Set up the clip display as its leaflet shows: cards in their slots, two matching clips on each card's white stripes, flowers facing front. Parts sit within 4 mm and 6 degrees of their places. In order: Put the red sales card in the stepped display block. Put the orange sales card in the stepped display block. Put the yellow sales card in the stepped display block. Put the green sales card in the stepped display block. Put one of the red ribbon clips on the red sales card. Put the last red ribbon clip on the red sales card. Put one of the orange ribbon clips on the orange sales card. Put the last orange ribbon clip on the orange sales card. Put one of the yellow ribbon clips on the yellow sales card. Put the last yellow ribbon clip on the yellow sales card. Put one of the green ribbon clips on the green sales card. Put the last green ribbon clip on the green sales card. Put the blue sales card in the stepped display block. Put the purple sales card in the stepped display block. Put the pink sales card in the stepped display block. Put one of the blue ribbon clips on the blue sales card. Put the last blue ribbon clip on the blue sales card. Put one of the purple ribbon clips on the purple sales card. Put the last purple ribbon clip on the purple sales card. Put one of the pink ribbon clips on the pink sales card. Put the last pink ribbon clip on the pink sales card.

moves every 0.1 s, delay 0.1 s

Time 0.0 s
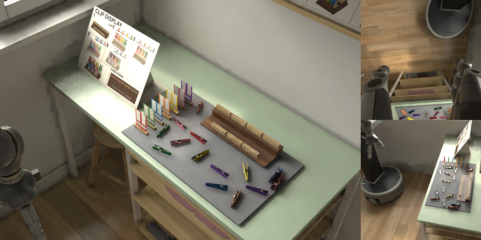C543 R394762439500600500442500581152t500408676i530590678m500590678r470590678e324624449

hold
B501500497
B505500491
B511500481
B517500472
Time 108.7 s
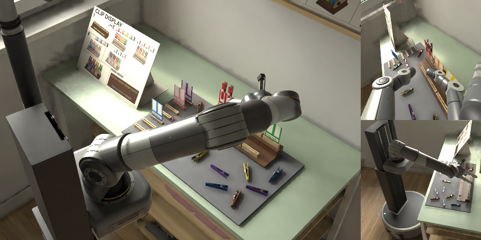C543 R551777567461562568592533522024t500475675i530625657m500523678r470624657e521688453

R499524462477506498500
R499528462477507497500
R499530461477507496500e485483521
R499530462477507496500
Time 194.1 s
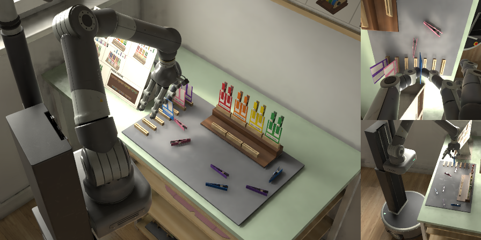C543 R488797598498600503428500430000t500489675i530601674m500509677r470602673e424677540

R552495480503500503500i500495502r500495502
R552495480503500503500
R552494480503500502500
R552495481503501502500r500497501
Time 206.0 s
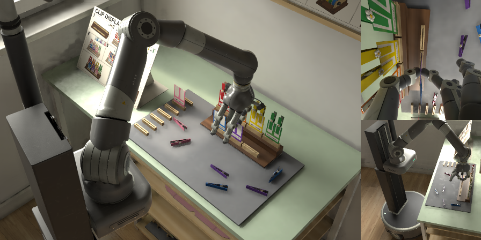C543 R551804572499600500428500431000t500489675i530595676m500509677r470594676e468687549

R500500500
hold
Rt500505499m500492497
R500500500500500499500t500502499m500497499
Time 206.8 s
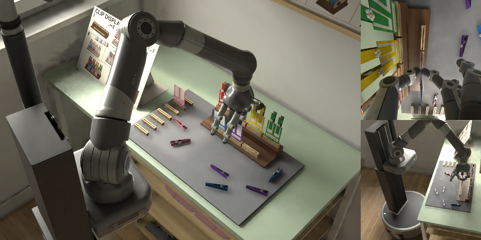C543 R551804572500600500428500431000t500487675i530595676m500511678r470594676e467687549

R500493499t500495500i500514493m500506500r500514492
R498488498i500520489r500520489
R494483498t500497500i500522486r500520488
R487481503i500515489r500517488
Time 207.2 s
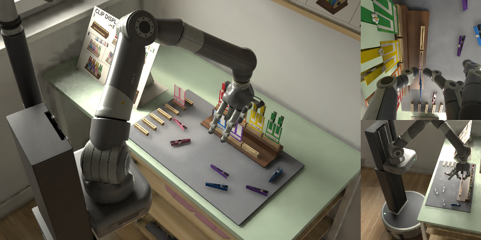C543 R550800572500600500428501431010t500482676i530610668m500516678r470610668e466686548

R481481510i500510492r500511491
R474485520i500506495r500507494
R468489530i500504497r500504497
R465494537
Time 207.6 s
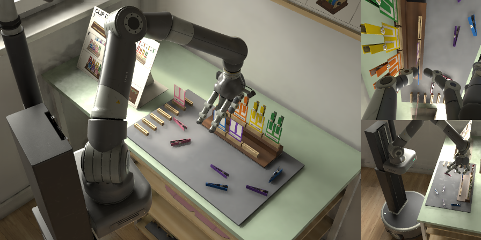C543 R541793578500600501428501431012t500481676i530623658m500517678r470623658e459681546

R464497540i500501499
R463500541
R463502541
R463505540
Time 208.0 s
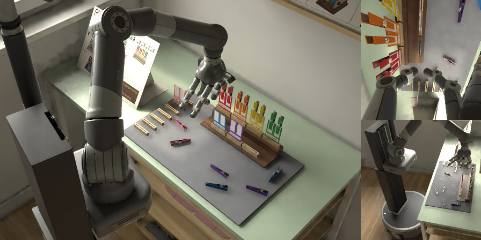C543 R525791596501600500428500431012t500481676i530624657m500517678r470625657e448683549

R463508540
R463508540
R464509539
R467509536
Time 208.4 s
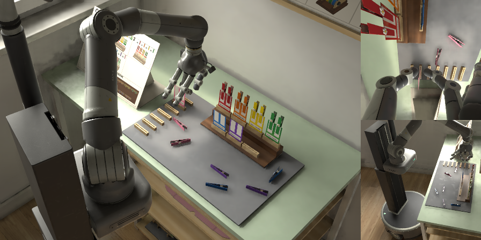C543 R509795614500600500428500431012t500481676i530625657m500517678r470625657e439689553

R473508530
R482506520
R489504511
R495502505
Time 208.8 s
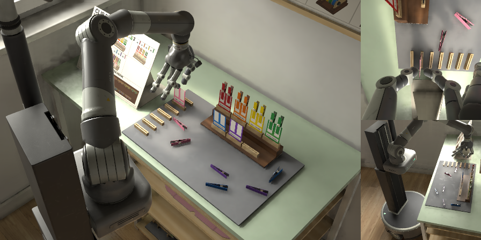C543 R498798625500600500428500431012t500481676i530625657m500517678r470625657e435696557

R498501502
R500500501
hold
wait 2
R501504500
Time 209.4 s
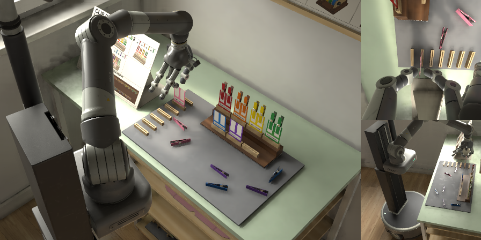C543 R497798626500600500428500431012t500481676i530625657m500517678r470625657e434696557

R501508500500499501500
R501513500
R501515501500500500500
R500513500
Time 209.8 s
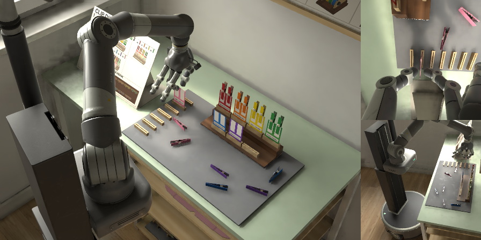C543 R498803627499600500428500430012t500481676i530625657m500517678r470625657e435698558

R500509500
hold
hold
hold
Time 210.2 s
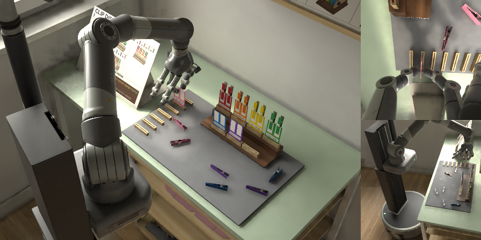C543 R498806627500600500428500430012t500481676i530625657m500517678r470625657e436700559

hold
Rt500504500m500496500
hold
R499500499t500504500m500496500
R498500498t500504500m500496500
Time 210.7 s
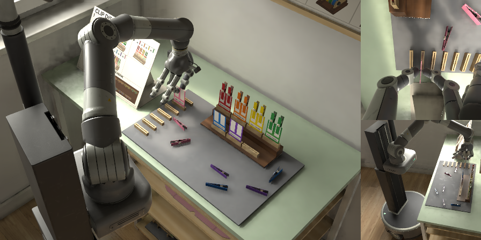C543 R498806627500600500428500430006t500484676i530625657m500514678r470625657e435700559

R497500497t500504500m500496500
R497500497t500504500m500496500
Rt500504500m500495500
R500499499t500501500m500497499
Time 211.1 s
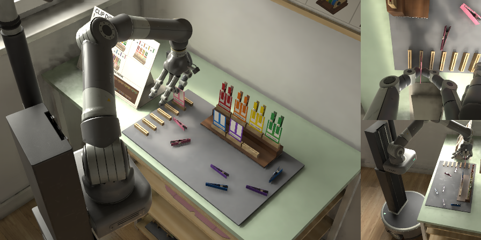C543 R496806626500600500428500430000t500488676i530625657m500510678r470625657e434699559

R500497500t500503498i500496504m500493496r500498502
R500494499t500506497i500493506m500489495r500493506
R501488497i500493506m500490495r500491508
R503484493t500507497i500492506m500490496r500491507
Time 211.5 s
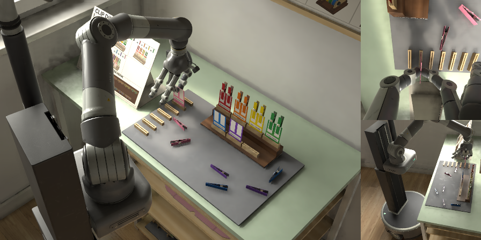C543 R496804625500600500428500430000t500488675i530620661m500509677r470621661e434698558

R508484483i500492506r500491506
R512487472501500501500i500492506r500493505
R517490461501500502500i500492505e503477485
R520494453501500502500i500492505e506477484
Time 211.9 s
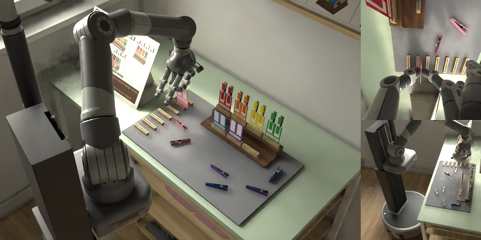C543 R500798616499600502428500430000t500489675i530611668m500509677r470606671e434691554

R523496450501500502500i500493504e510476483
R525497451501500502500i500493504r500502499
R529497452501500502500
R531497454501500502500i500495502
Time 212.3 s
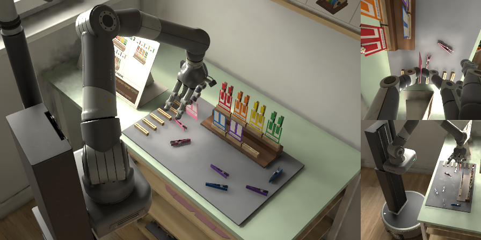C543 R511796594496600504429500430000t500489675i530602673m500508677r470607671e439681547

R533496456501500502500
R536496458501500501500i500496501
R540497461501500501500i500496502
R542497465501501502500
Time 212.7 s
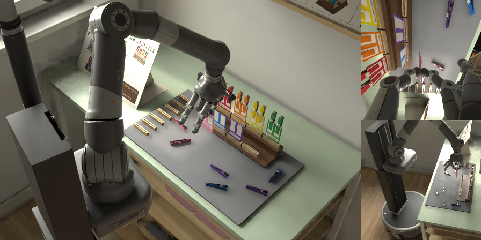C543 R526795575494600507429500430000t500489675i530597675m500508677r470608671e450675541

R544497467501501502500
R546497469502500502500
R547497471
R547497474501500501500
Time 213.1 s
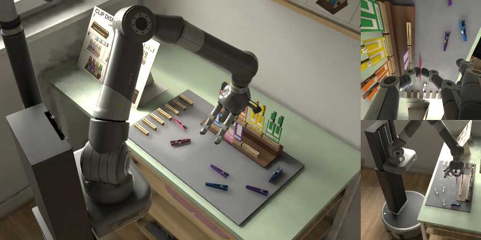C543 R545793561490599509428500430000t500489675i530594677m500508677r470608670e466675539

R540500480502500501500
R532502484
R519502490
R508503495
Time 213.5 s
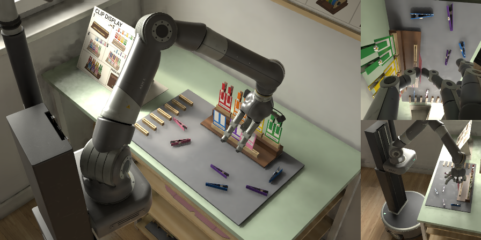C543 R562793552489599511429500430000t500489675i530594677m500508677r470608670e481680537

R503502499
hold
hold
hold
R504502503
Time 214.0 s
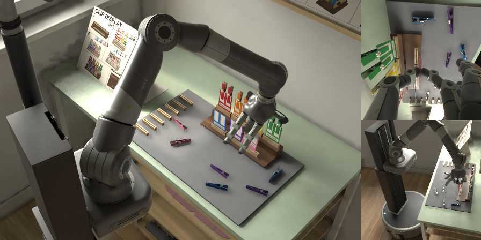C543 R563794552489599511428500430000t500489675i530594677m500508677r470608670e483681537

R507505506501501501500
R507506505
R505505503500500500500
R502506502
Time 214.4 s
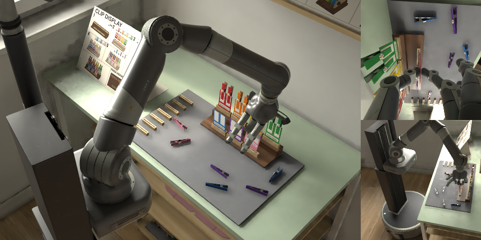C543 R565796553488599512428500431000t500489675i530594677m500508677r470608670e485683537

R501508500
R502507498
R503505497
R499504500497500497500
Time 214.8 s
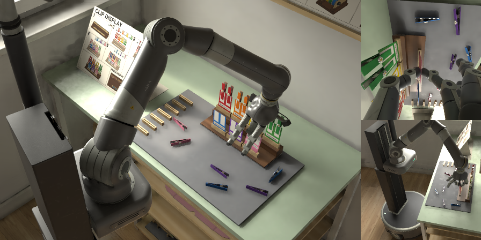C543 R566799554489599511428500431000t500489675i530594677m500509677r470608670e487685538

R496505504495500495500
R494506509494500494500
R497507510494500494500
R500507509495500495500
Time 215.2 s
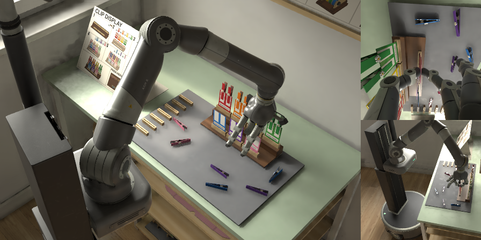C543 R565801555494600506428500431000t500489675i530594677m500509677r470608670e482686542

R500506506497500497500
R500504503
hold
hold
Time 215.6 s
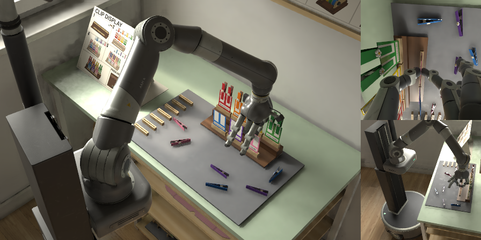C543 R565804558499600501428500431000t500489675i530594677m500509677r470608670e479689546

hold
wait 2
R500500500499500499500t500503499m500495498
Rt500499500m500499500
R500501500500500500500t500498500m500501500
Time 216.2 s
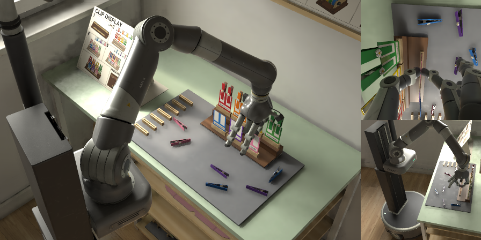C543 R565804558500600500428500431000t500489675i530594677m500509678r470608670e478689546

Rt500497500m500503500
R500497500t500497500m500504500
R500493500t500492500i500509496m500509500r500505497
R498487498t500490500i500517491m500511500r500509494
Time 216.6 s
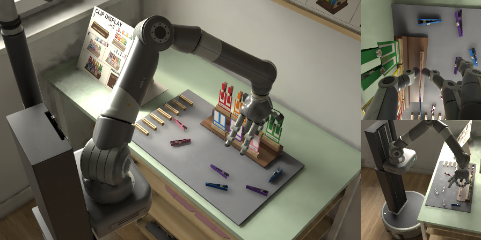C543 R565803558500600500428500431004t500485676i530595677m500512678r470608670e478689546

R497483495500501500500i500522486r500507495
R498478492500506501500i500519487r500506495
R503476489499512501500i500513490r500507494
R511480487498521502500i500508494r500505496
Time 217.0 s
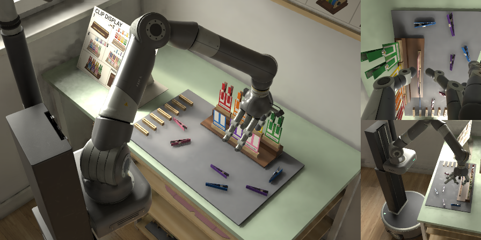C543 R564795555499600500424499435022t500476676i530619662m500522678r470616665e476685544

R517486485497529502500i500503497r500506495
R522495484497534502500i500503497
R524501484496536502500r500505496
R525505483496537501500
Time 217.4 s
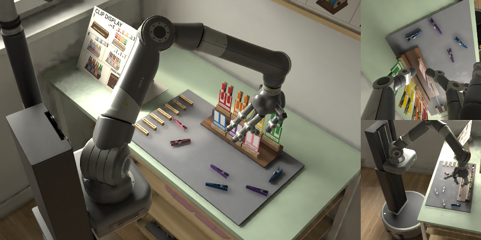C543 R572790548496600497403495476023t500476676i530624658m500522678r470619662e480689546

R525507483495538501500r500505496
R525508483495538500500
R524509483495536499500
R519512486496528500500r500502498e520533504
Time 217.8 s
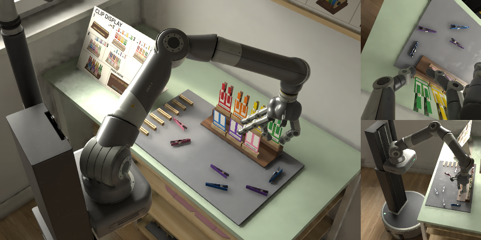C543 R583793541492599493406495534023t500476676i530624657m500522678r470623658e491702548

R514515490497521500500e515546510
R511521493497516499500e510553513
R507530496498510499500e506552511
R503536498499505499500e504544508
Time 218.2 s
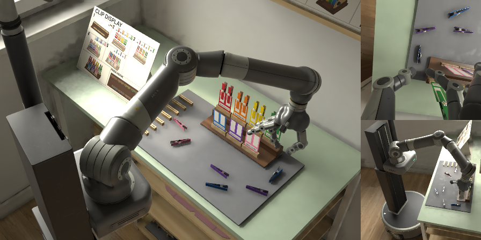C543 R589801537489599490421497562023t500476676i530624657m500522678r470623659e498721552

R501537499e501538506
R500531500e499528504
R500521499e499516502
R500511499501500500500e498511501
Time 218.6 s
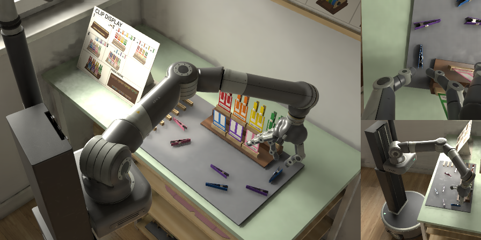C543 R590815536489599490423498564023t500476676i530624657m500522678r470623659e499738554

R499505500e499510501
hold
R500500500
hold
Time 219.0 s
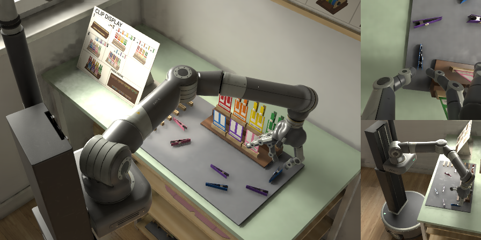C543 R589817536489599491423498564023t500476676i530624657m500522678r470623659e499742554

hold
hold
R500503500e498507501
R500507499e499512501
R500512499500500499500
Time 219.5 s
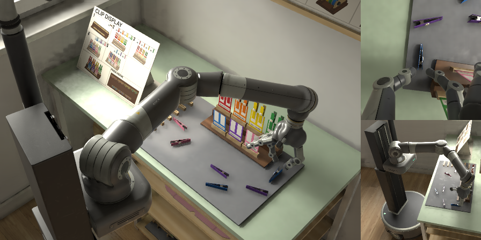C543 R590818536489599491423498564023t500476676i530624657m500522678r470623659e499743554

R500514499e498518501
R499513500
R499513500
R500508500
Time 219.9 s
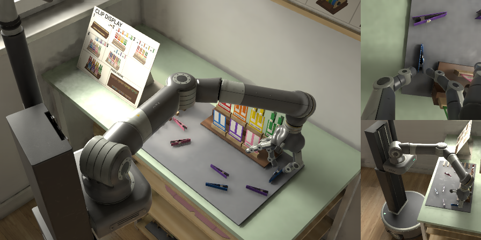C543 R589824536490599491423498564023t500476676i530624657m500522678r470623659e499750555

R500505500
hold
hold
hold
Rm500499500r500502498
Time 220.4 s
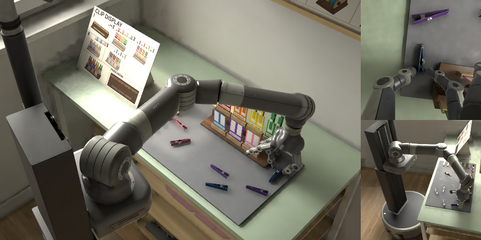C543 R589826536490599490423499564023t500476675i530624657m500522678r470623659e498751555

R500501500500500501500t500504500m500496500
hold
R500501500500500500500m500496500
Rt500504500m500496500
Rt500505500m500496500
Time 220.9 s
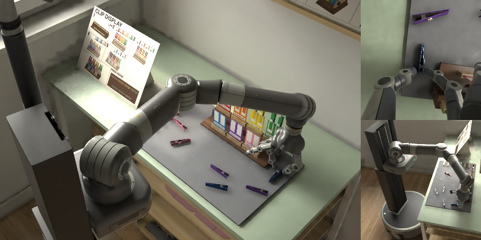C543 R590826536490599490423499564018t500478676i530624657m500519678r470622659e499751555

Rm500496500
R499501501t500505500m500496500
R499498501t500506500m500499500
R499494501t500505498m500494498r500502498
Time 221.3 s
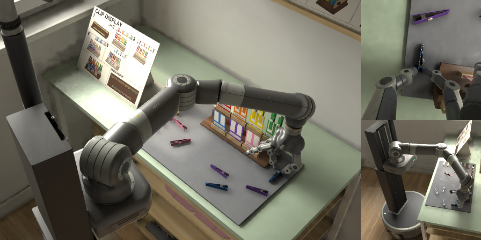C543 R590826536490599490423499564012t500480676i530624657m500515678r470622659e498751555

R500485500t500511495i500494505m500482492r500499501
R500475499t500517492i500493506m500470485r500495504
R500462499t500519491i500492506m500469484r500492506
R500452500t500517493i500492506m500476488r500491507e502473499
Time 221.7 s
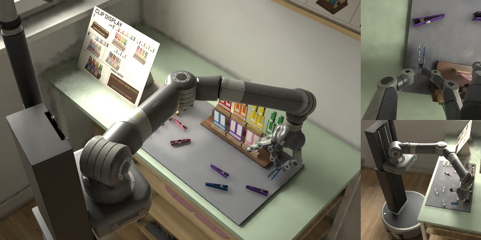C543 R589819536490599490423499564004t500484675i530620661m500511676r470620661e498747555

R500447500t500514494i500492506m500481491r500492506e502478498
R498449502502499501500t500516493i500492505m500478489r500492505e503478497
R492461507507496504500t500518492i500492505m500474487r500495503e500470496
R486474512512492506500i500492505m500473486r500496502
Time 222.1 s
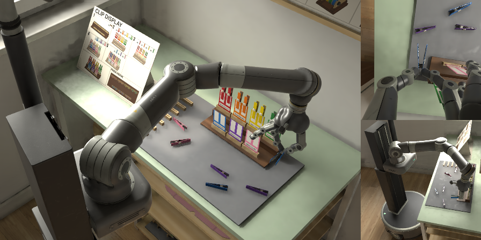C543 R589798537490599492423498563003t500484675i530611668m500510677r470609669e498736555

R481485517516490506500i500492505r500494503
R478491520520488506500i500492505r500494503
R476493521521488506500i500493503r500494503
R477493521522488505500r500494503
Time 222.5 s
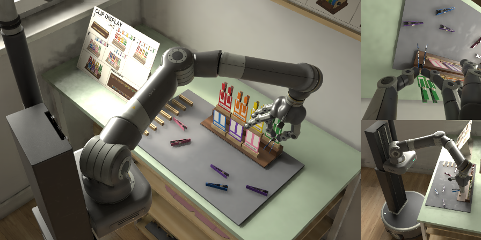C543 R581789544482598513415478548003t500484675i530601674m500510677r470602673e496721553

R477494521522489504500
R476494520522489503500i500498501r500496502e499468486
R476494521523489502500
R476493521523490501500
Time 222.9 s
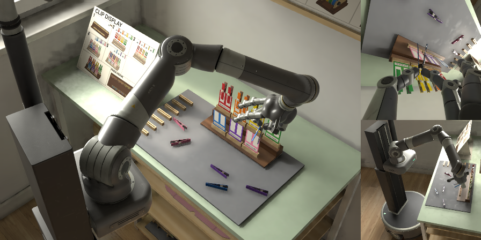C543 R570787554472587540410462522003t500484675i530596675m500510677r470597676e495708549

R476494521523491500500
R476494521523491499500
R477494521524492498500
R477495522524493497500
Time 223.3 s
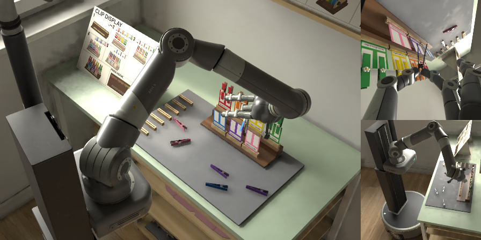C543 R559783564465569563409460494003t500484675i530595676m500510677r470596676e495698543

R476495522524494496500
R476495522524495496500
R476495521524496496500
R477497521524497495500
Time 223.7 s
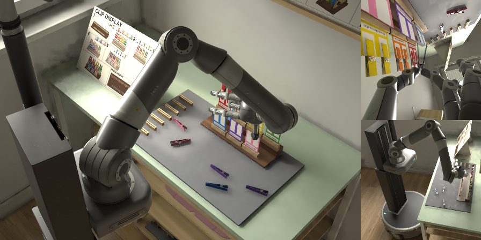C543 R548781575462545581408472473003t500484675i530595676m500510677r470596676e497692537

R478501520523498495500
R480505518520499495500
R487508511513500497500
R495509505506500499500
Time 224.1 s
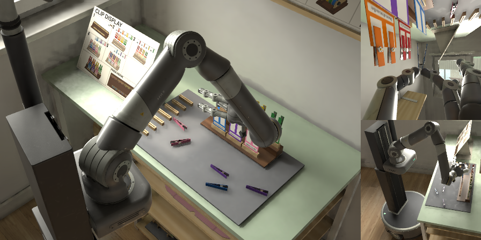C543 R539780584462519591408491463003t500484675i530595676m500510677r470596676e502692533

R499507501
R500504500t500514494i500499500m500480490r500498501
Rt500508497i500498501m500488495r500497501
Rt500507497m500489496
